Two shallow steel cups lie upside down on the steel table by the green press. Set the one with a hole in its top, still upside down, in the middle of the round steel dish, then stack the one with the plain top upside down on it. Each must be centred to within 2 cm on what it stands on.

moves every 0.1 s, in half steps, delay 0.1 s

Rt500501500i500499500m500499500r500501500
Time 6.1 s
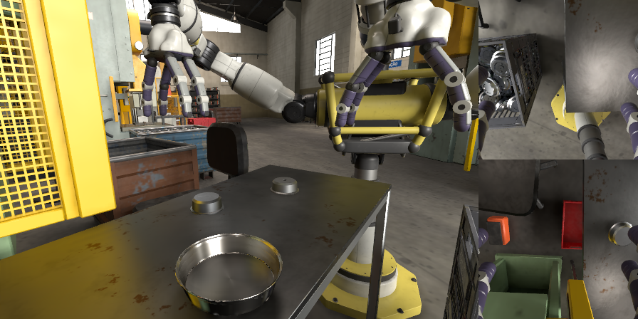C512 R448500448500600500572500430202t529383735i529616735m471616735r471384735e460438563 L590508396500600500428500570202t529617735i529383735m471383735r471617735e705444412

R506502500498494501500t500512500i500488500m500488500r500512500
R516504498494484500500
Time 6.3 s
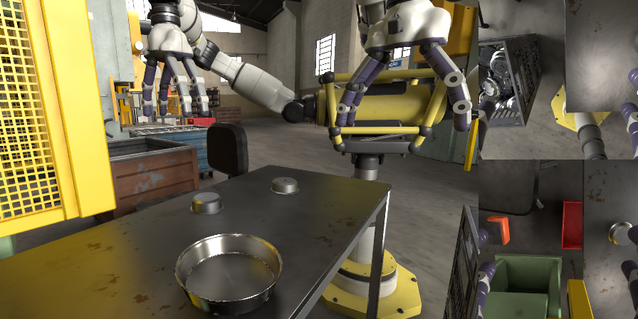C512 R448500448500600499573500431201t529387735i529613735m471613735r471387735e460438563 L590508396500600500428500570202t529617735i529383735m471383735r471617735e705444412

R528508497492478500500t500510500i500489500m500489500r500511500
R542510495490476501500t500506499i500490499m500490499r500510499
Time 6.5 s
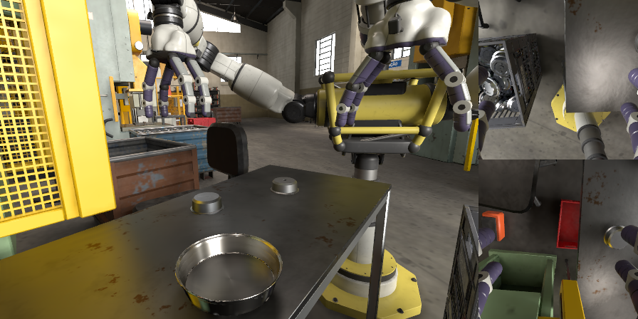C512 R451501447500600496579498438183t529395735i529604735m471604735r471396735e459440566 L590508396500600500428500570202t529617735i529383735m471383735r471617735e706444412

R556514491487476499500t500505500i500489500m500489500r500511500
R562516492487474499500t500506500i500489500m500489500r500511500
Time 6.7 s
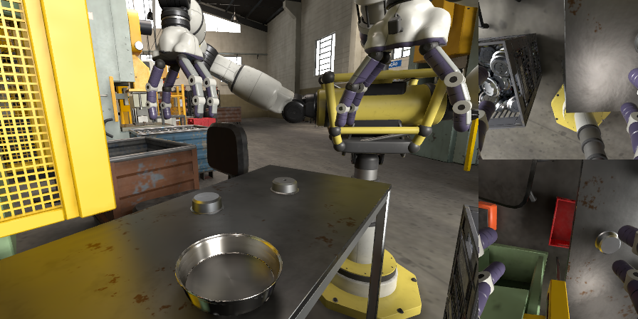C512 R457502446500600492584496446172t529399734i529597735m471597735r471403735e458443568 L590508396500600500428500570202t529617735i529383735m471383735r471617735e706444412

R568520490489472499500t500507500i500489500m500489500r500512500
R570520490489470497500t500508500i500489500m500489500r500511500
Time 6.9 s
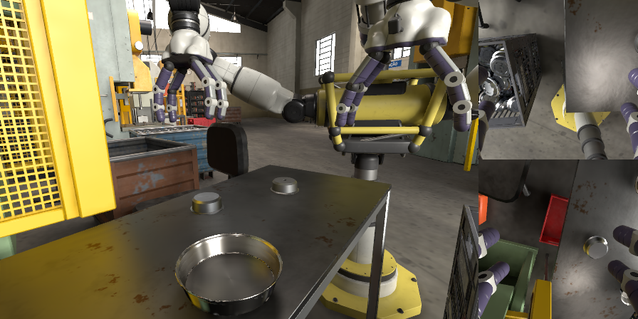C512 R465505445500599488590495456162t529403735i529591735m471591735r471409735e457445570 L590508396500600500428500570202t529617735i529383735m471383735r471617735e705444412

R570520490486470495500t500508500i500489500m500489500r500511500
R568522490486470495500t500509500i500489500m500489500r500511500
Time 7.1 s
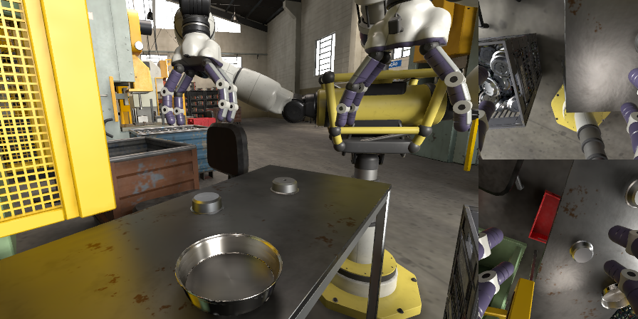C512 R473507444501599483594493467150t529408735i529584735m471584735r471416735e455447572 L590508396500600500428500570202t529617735i529383735m471383735r471617735e705444412

R568522490486468495500t500509500i500488500m500488500r500512500
R570522490486466495500t500509500i500489500m500489500r500512500
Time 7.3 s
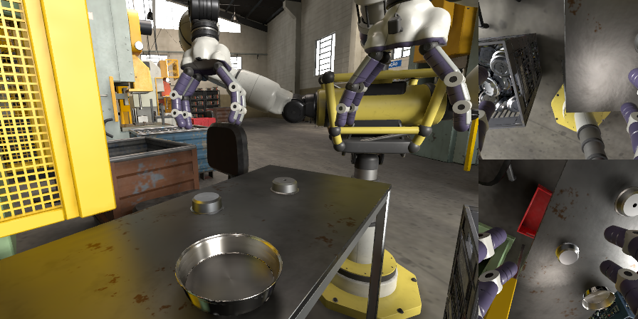C512 R481509442504598479598492480138t529414735i529577735m471577735r471423735e454450573 L590508396500600500428500570202t529617735i529383735m471383735r471617735e705444412

R566524491486468495500t500509500i500488500m500488500r500512500
R568526490484468496500t500510500i500488500m500488500r500512500
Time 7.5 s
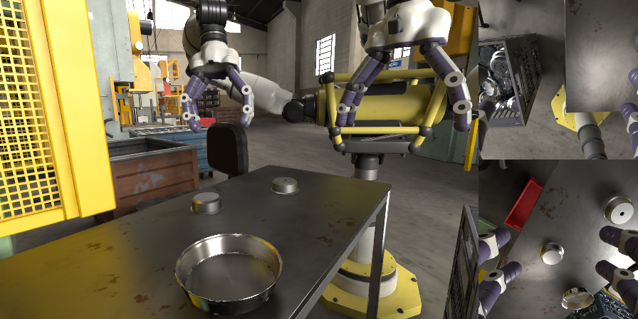C512 R488512441506597475599491492125t529420735i529570735m471570735r471430735e453453574 L590508396500600500428500570202t529617735i529383735m471383735r471617735e705444412

R568526490484466496500t500510500i500488500m500488500r500512500
R566526491486466495500t500510500i500495500m500495500r500505500
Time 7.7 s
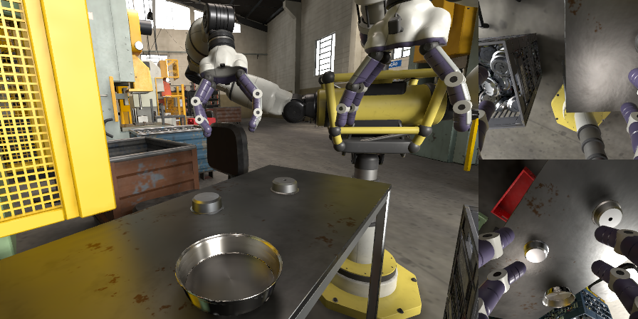C512 R496515440510595471599492506111t529426735i529563735m471563735r471438735e452456575 L590508396500600500428500570202t529617735i529383735m471383735r471617735e705444412

R565526489486468495500t500510500i500495500m500495500r500505500
R565528489486468495500t500511500
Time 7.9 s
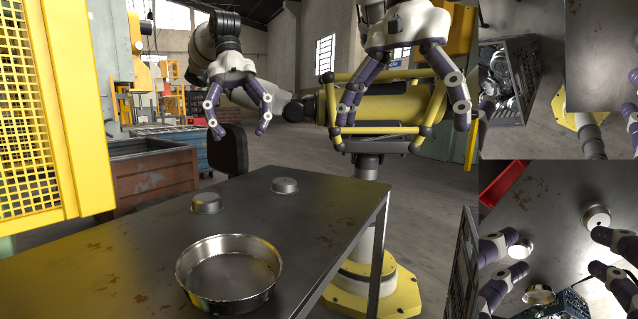C512 R503517438514594468598492518103t529432735i529561735m471561735r471440735e451457574 L590508396500600500428500570202t529617735i529383735m471383735r471617735e705444412

R565530489486468495500t500502499i500494499m500494499r500506499
R563532489487468497500t500511499i500480497m500480497r500520497
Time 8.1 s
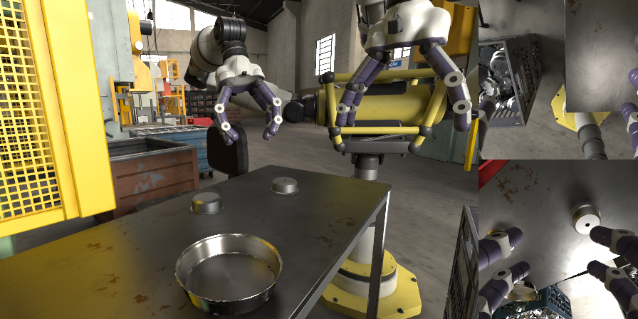C512 R511521437518592466595493531095t529438735i529558735m471558735r471442735e450459574 L590508396500600500428500570202t529617735i529383735m471383735r471617735e705444412

R560532490487470497500t500505499i500494499m500494499r500506499
R554530492486472495500t500517498i500484497m500484497r500516497e489534497
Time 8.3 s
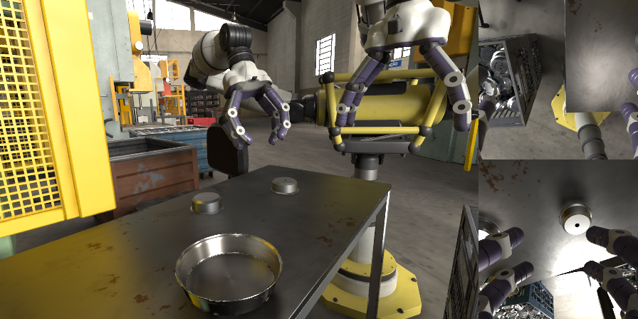C512 R518524436522591464591495542078t529443734i529546733m471546733r471454733e450460573 L590508396500600500428500570202t529617735i529383735m471383735r471617735e705444412

R545530492486472495500t500499501i500511502m500511502r500488502e487536499
R535526493489474497500e489532497
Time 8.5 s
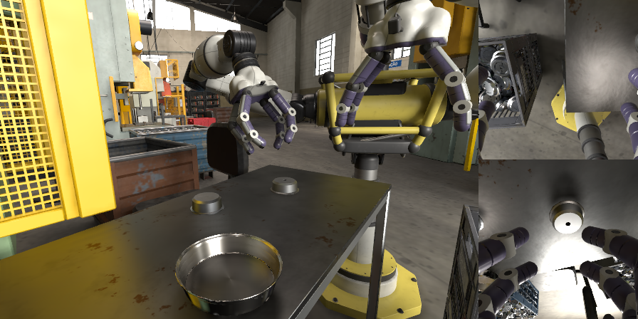C512 R523527435526589462585497552070t529450733i529544732m471544732r471456732e449463572 L590508396500600500428500570202t529617735i529383735m471383735r471617735e705444412

R528520495489476497500r500486502e490528503
R520516497489476497500e491528506
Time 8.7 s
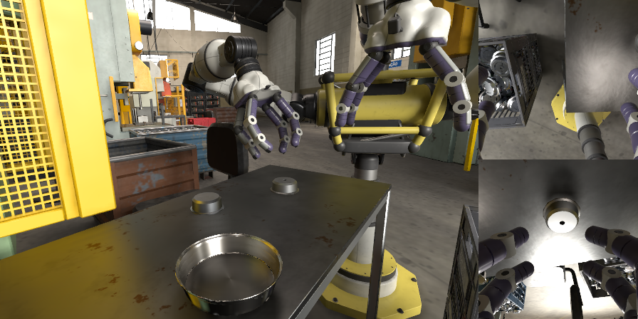C512 R527530434530587462580499560088t529443735i529556735m471556735r471444735e448465571 L590508396500600500428500570202t529617735i529383735m471383735r471617735e705444412

R510510497493484498500i500502500m500502500e493520506
hold
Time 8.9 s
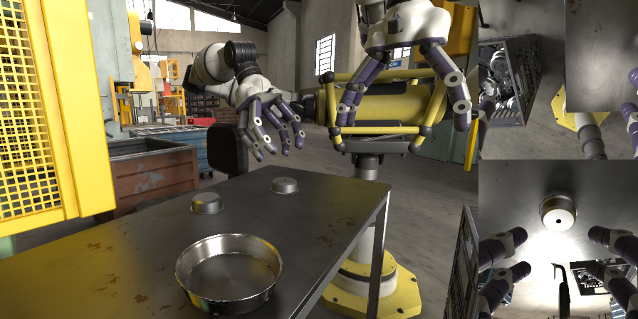C512 R528531434533586461575501566089t529443735i529557735m471557735r471442735e448467571 L590508396500600500428500570202t529617735i529383735m471383735r471617735e705444412

R500500500499500498500
hold
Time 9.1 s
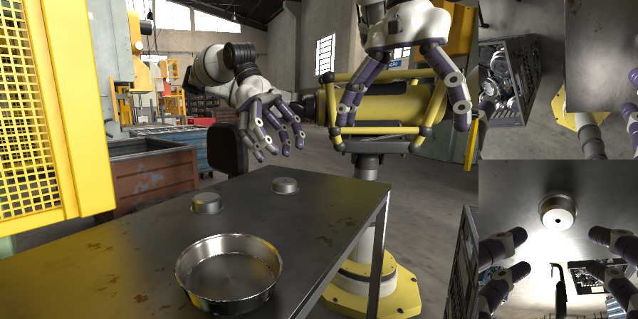C512 R529531434534586461575500566090t529443735i529558735m471558735r471442735e448467572 L590508396500600500428500570202t529617735i529383735m471383735r471617735e705444412

hold
R504506493
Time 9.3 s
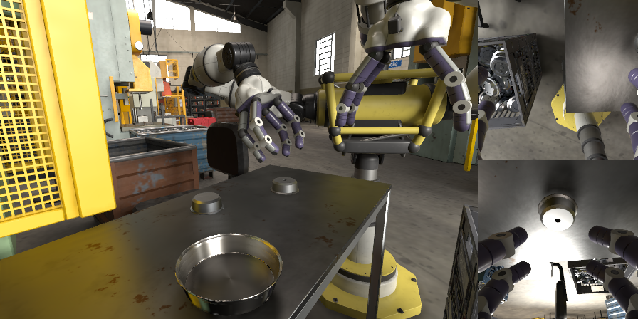C512 R529531434534586461575500566090t529443735i529558735m471558735r471442735e447468572 L590508396500600500428500570202t529617735i529383735m471383735r471617735e706444412

R514514484
R522526473
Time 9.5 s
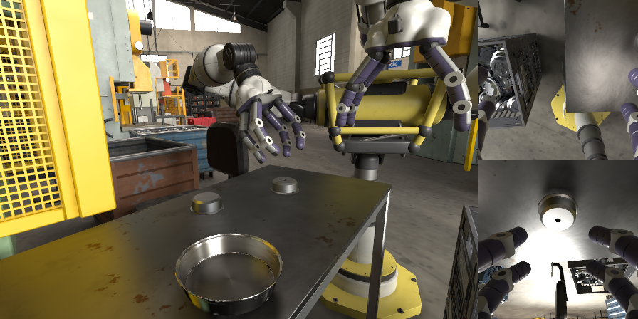C512 R530532432534586461575500566090t529442735i529558735m471558735r471442735e448466570 L590508396500600500428500570202t529617735i529383735m471383735r471617735e705444412

R526538466
R523546471
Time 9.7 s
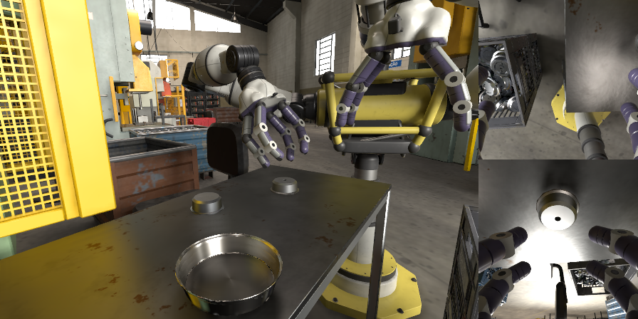C512 R533536429534586462575500566090t529442735i529558735m471558735r471442735e449462565 L590508396500600500428500570202t529617735i529383735m471383735r471617735e705444412

R516548481
R508544492
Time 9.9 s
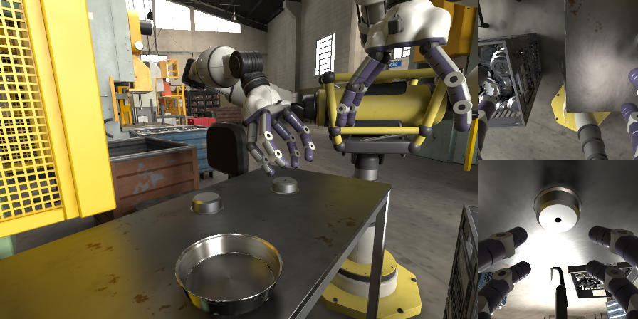C512 R535541427534586462575500566090t529442735i529558735m471558735r471442735e450461562 L590508396500600500428500570202t529617735i529383735m471383735r471617735e705444412

R501538498
R498528501
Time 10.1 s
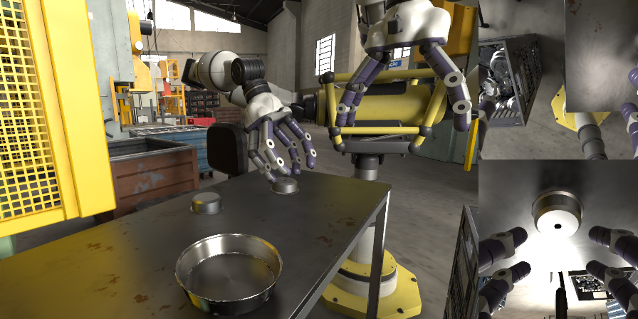C512 R535546426534586462575500566090t529442735i529558735m471558735r471442735e449462560 L590508396500600500428500570202t529617735i529383735m471383735r471617735e705444412

R501520502
R500512500
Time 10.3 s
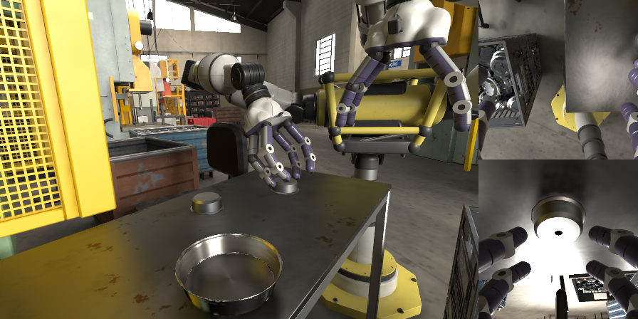C512 R535549426534586461575500566090t529442735i529558735m471558735r471442735e449463560 L590508396500600500428500570202t529617735i529383735m471383735r471617735e705444412

R500504500
hold
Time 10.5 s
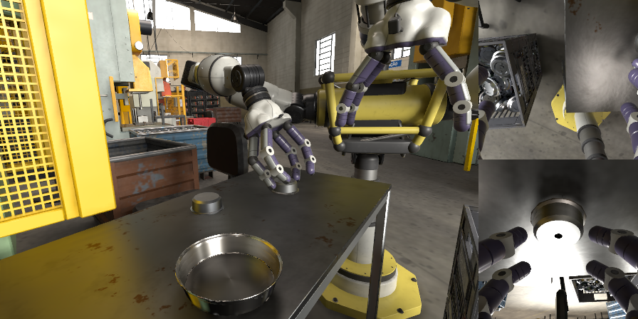C512 R535549426534586461575500566090t529442735i529558735m471558735r471442735e449463560 L590508396500600500428500570202t529617735i529383735m471383735r471617735e706444412

hold
Rt500501500i500499500m500499500r500501500
R500504500t500512500i500488500m500488500r500512500
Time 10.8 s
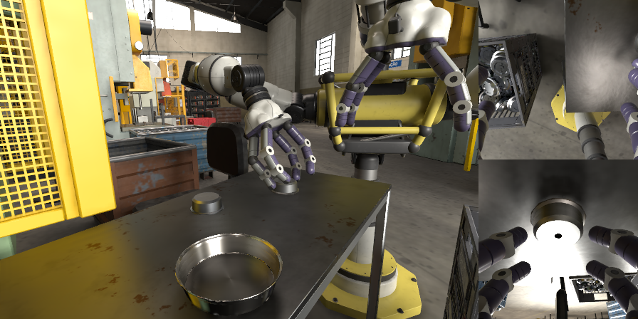C512 R535549426534586461575500566090t529443735i529558735m471558735r471442735e449463560 L590508396500600500428500570202t529617735i529383735m471383735r471617735e706444412

R499506498
R499506498t500513500i500488500m500488500r500512500
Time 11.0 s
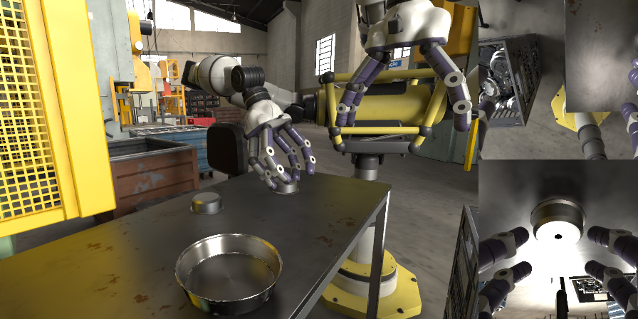C512 R535550426534586461575500566079t529449735i529552735m471552735r471447735e449463560 L590508396500600500428500570202t529617735i529383735m471383735r471617735e705444412

Rt500513500m500487500r500512500
Rt500504499i500495499m500496499r500504499
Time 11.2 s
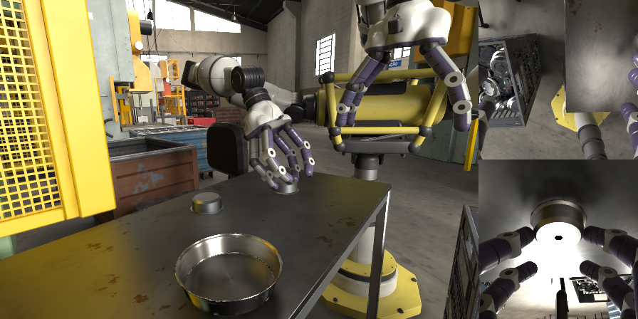C512 R535550426534586461575500566070t529454736i529549735m471544735r471456735e449463560 L590508396500600500428500570202t529617735i529383735m471383735r471617735e705444412

Rt500510497i500483496m500488497r500511497
Rt500515494i500471492m500482493r500518494
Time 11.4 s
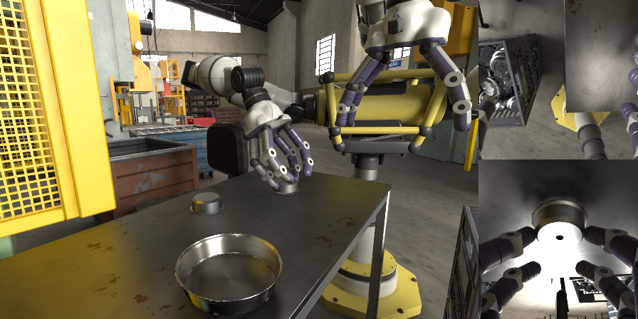C512 R535550426534586461575500566069t529455735i529549735m471540734r471460734e449463560 L590508396500600500428500570202t529617735i529383735m471383735r471617735e705444412

Rt500519494i500469491m500478493r500521493
Rt500522494i500467491m500482495r500518495
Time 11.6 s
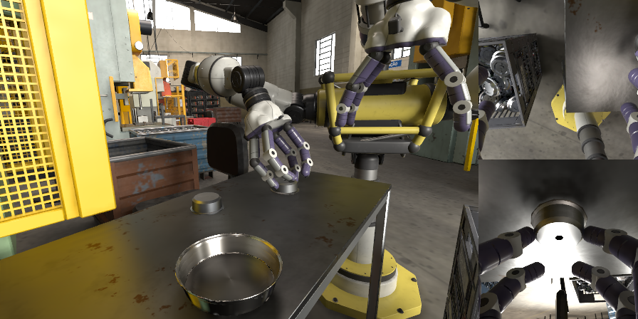C512 R535550426534586461575500566068t529455734i529548734m471525729r471474729e449463560 L590508396500600500428500570202t529617735i529383735m471383735r471617735e705444412

R500500500m500491498
Rr500504500
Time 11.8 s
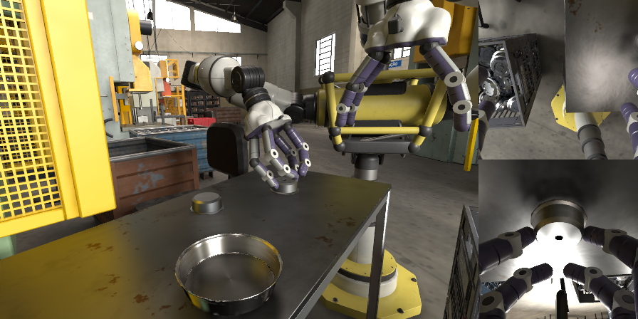C512 R535550426534586461575500566067t529455734i529548734m471517727r471482727e449463560 L590508396500600500428500570202t529617735i529383735m471383735r471617735e705444412

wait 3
R500496500
R500490500
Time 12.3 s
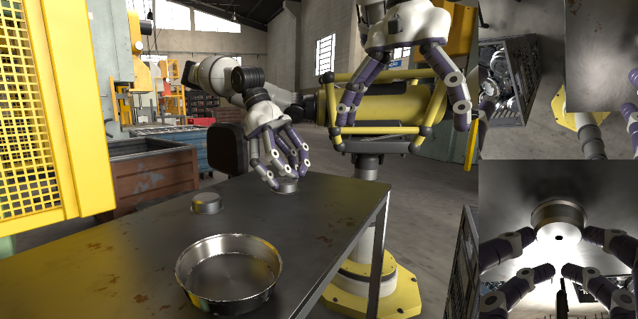C512 R535550426534586461575500566067t529455734i529548734m471516727r471483728e449463560 L590508396500600500428500570202t529617735i529383735m471383735r471617735e705444412

R500482500
R500474500
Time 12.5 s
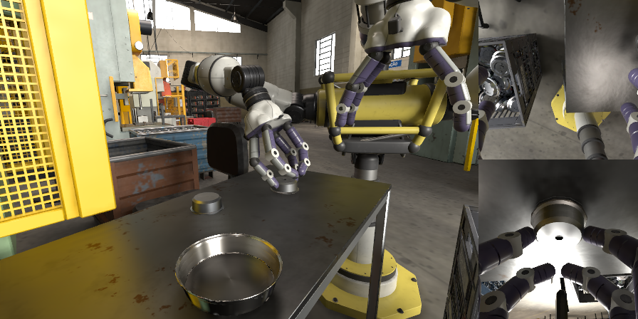C512 R535549426534586461575500566067t529455734i529548734m471516727r471483728e449462561 L590508396500600500428500570202t529617735i529383735m471383735r471617735e705444412

R500460500500504500500
R499448496500508500500
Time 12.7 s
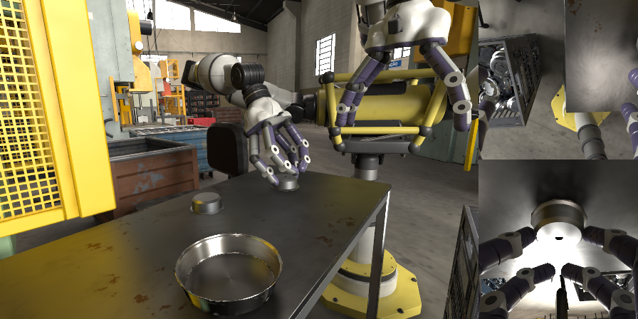C512 R535545426534586461576500565067t529455734i529548734m471516727r471483728e449461562 L590508396500600500428500570202t529617735i529383735m471383735r471617735e706444412

R493434481500510500500
R486428462502510499500
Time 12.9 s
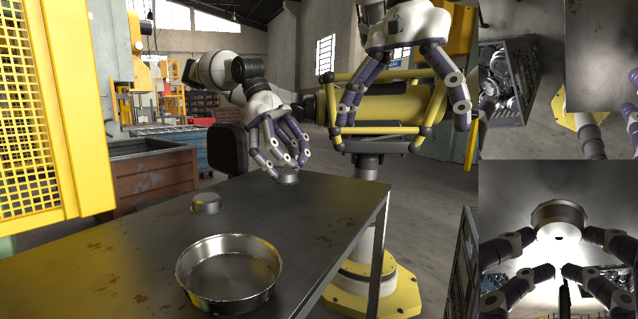C512 R535539425532585459578500562067t529455734i529548734m471516727r471483728e451458562 L590508396500600500428500570202t529617735i529383735m471383735r471617735e705444412

R475444436502512501500e520456457
R467466416501512502500
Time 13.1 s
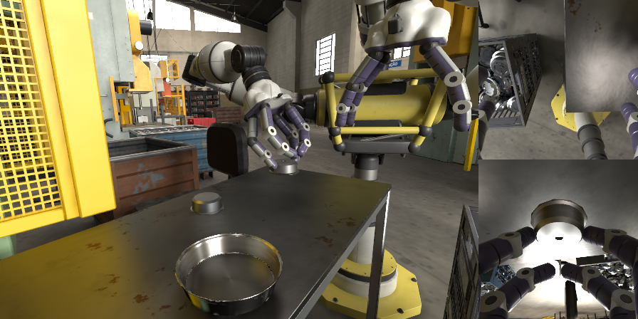C512 R533531420531586458581500559067t529455734i529548734m471516727r471483728e453453557 L590508396500600500428500570202t529617735i529383735m471383735r471617735e705444412

R462488405500514500500
R462496403498516501500
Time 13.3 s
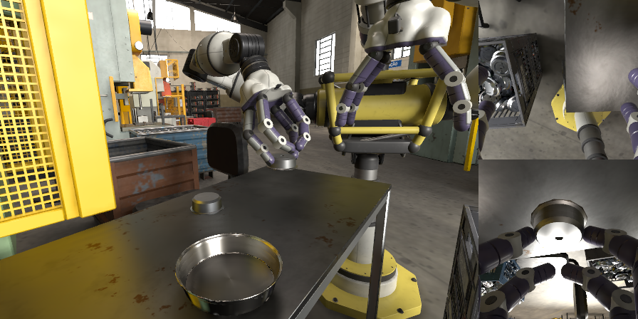C512 R529528410529586458583499555067t529455734i529548734m471516727r471483728e455449550 L590508396500600500428500570202t529617735i529383735m471383735r471617735e705444412

R460500403496516501500
R459500401496518501500
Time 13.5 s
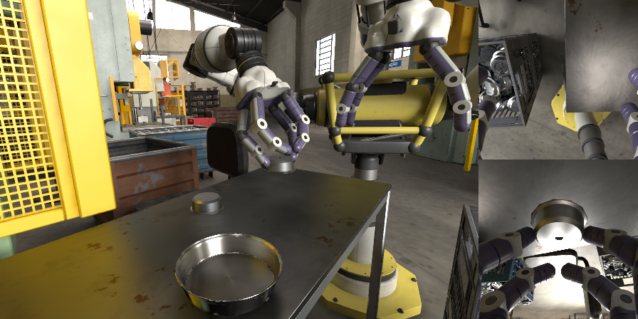C512 R525528399527586457586499551067t529455734i529548734m471516727r471483728e458446542 L590508396500600500428500570202t529617735i529383735m471383735r471617735e705444412

R459500401497518503500
R459498401497518503500
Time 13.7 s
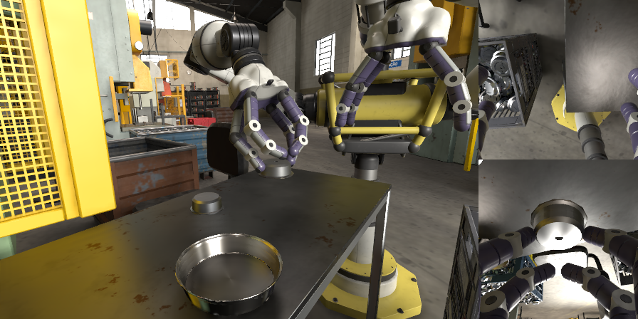C512 R520528388524586456589498545067t529455734i529548734m471516727r471483728e461444534 L590508396500600500428500570202t529617735i529383735m471383735r471617735e705444412

R460498403495520503500
R460500403495520503500
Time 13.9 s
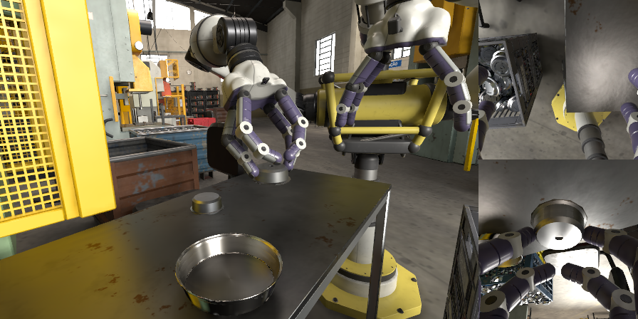C512 R516528377522586455592498540067t529455734i529548734m471516727r471483728e465443526 L590508396500600500428500570202t529617735i529383735m471383735r471617735e705444412

R459500401495518503500
R459500401497518503500
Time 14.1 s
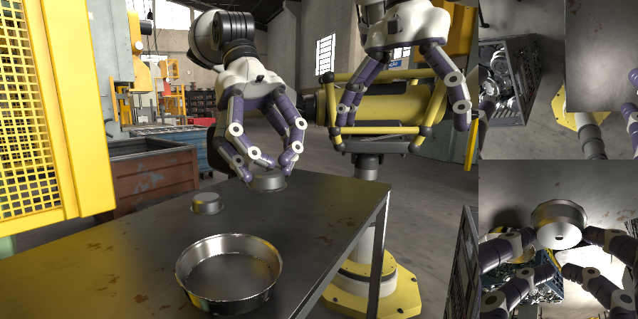C512 R511528366519586453594498534067t529455734i529548734m471516727r471483728e469442517 L590508396500600500428500570202t529617735i529383735m471383735r471617735e705444412

R459502401497518503500
R459500401495518503500
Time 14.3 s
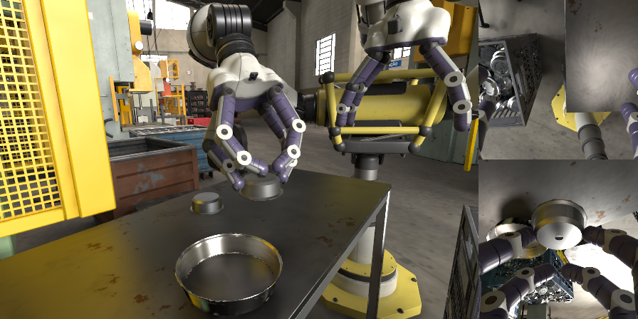C512 R507528355516587453596498528067t529455734i529548734m471516727r471483728e473443508 L590508396500600500428500570202t529617735i529383735m471383735r471617735e705444412

R459500401495518505500
R459500401495518505500
